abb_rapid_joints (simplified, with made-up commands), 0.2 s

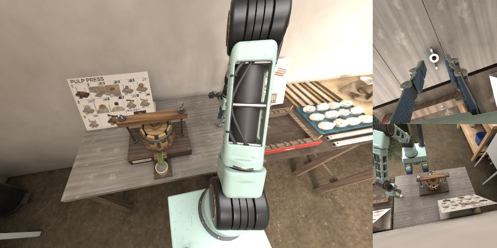R joints 11 35 -14 106 12 40 -114, 473 -180 65, 0 0 -100, 99 -15 0, 40. Torso joints 338. Base. Camera -5 121 669, 62 -12 -78, -19 -98 0
MoveAbsJ [10.9,34.7,-14.1,106.5,12.2,40.5,-113.6], v10, fine, tool0;
g_MoveTo 40.2;
Set_torso [338.2];
Set_base [0.0,0.0,0.0];

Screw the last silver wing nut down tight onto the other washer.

MoveAbsJ [10.8,35.6,-14.2,106.8,12.8,39.4,-114.5], v60, fine, tool0;
Set_torso [337.4];
Set_base [-0.1,-0.1,0.0];
